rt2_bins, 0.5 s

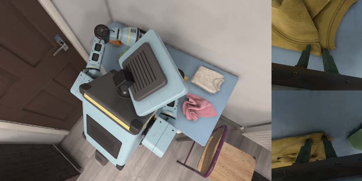R 423 146 838, 38 -5 -92, 0 100 -5, 30. L 555 141 836, 1 -5 -100, 0 100 -5, 30. Base. Camera 7 -230 1746, 25 30 -92, 58 -81 -10

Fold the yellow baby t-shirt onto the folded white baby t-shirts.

0 129 127 128 128 128 128 208 128 126 128 128 128 127 206 128 128 128
